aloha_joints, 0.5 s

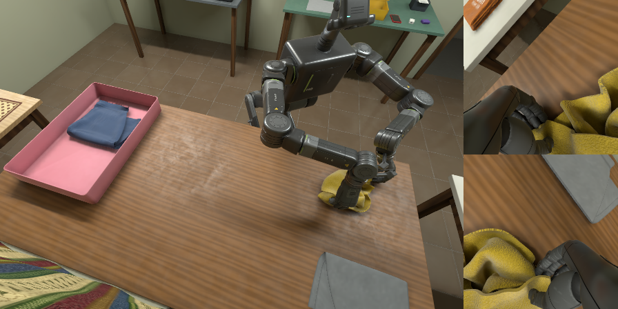R joints 101 29 -93 77 82 -86 73, 583 -143 56, -41 19 -89, 81 -38 -45, 18, tips 15 31 125, 21 64 126, 4 64 126, -12 64 122, -28 66 109. L joints 88 20 -83 89 58 -101 109, 546 66 19, -18 -17 -97, -71 -66 24, 22, tips 15 -27 124, 21 -65 125, 4 -64 125, -12 -64 122, -28 -64 109. Torso joints 185. Base. Camera 779 -693 870, -53 21 -82, 34 94 2
[1.542, 0.343, -1.444, 1.559, 1.012, -1.767, 1.897, 0.23, 0.015, -0.027, 0.124, 0.021, -0.065, 0.125, 0.004, -0.064, 0.125, -0.012, -0.064, 0.122, -0.028, -0.064, 0.109, 1.762, 0.505, -1.615, 1.339, 1.434, -1.501, 1.281, 0.19, 0.015, 0.031, 0.125, 0.021, 0.064, 0.126, 0.004, 0.064, 0.126, -0.012, 0.064, 0.122, -0.028, 0.066, 0.109, 0.185, 0.000, 0.000, 0.000]

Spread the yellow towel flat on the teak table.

[1.543, 0.339, -1.464, 1.566, 0.980, -1.768, 1.905, 0.00, 0.015, -0.036, 0.125, 0.021, -0.055, 0.125, 0.004, -0.055, 0.125, -0.012, -0.053, 0.122, -0.027, -0.055, 0.109, 1.762, 0.511, -1.623, 1.360, 1.399, -1.485, 1.301, 0.00, 0.015, 0.040, 0.124, 0.021, 0.053, 0.125, 0.004, 0.053, 0.125, -0.012, 0.055, 0.122, -0.028, 0.056, 0.109, 0.185, 0.000, 0.000, 0.000]
